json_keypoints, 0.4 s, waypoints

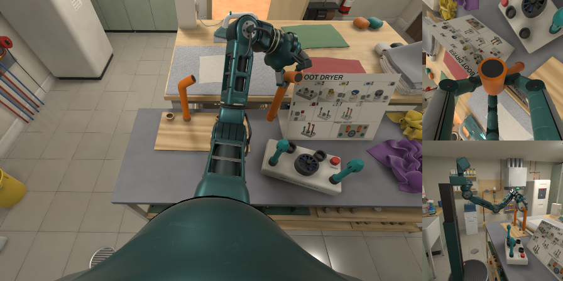R 621 -248 1153, 20 -50 -84, 1 86 -51, 34, tips 0 -25 151, 23 13 152, -21 12 152. Base. Camera 100 1 1554, 55 0 -84, 1 -100 0
{"arm": {"points": [596.4, -187.6, 1253.7, 620.7, -270.7, 1166.4, 621.1, -224.5, 1139.0], "thumb": [0.0, -24.6, 151.3], "index": [22.7, 13.1, 151.7], "middle": [-21.4, 12.4, 151.6]}, "base": [0.0, 0.0, 0.000]}

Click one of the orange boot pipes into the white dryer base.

{"arm": {"points": [529.0, -306.2, 1247.2, 525.2, -387.0, 1156.5, 537.3, -355.7, 1136.5], "thumb": [0.0, -11.0, 145.0], "index": [3.5, 1.6, 142.1], "middle": [-3.4, 3.3, 142.6]}}
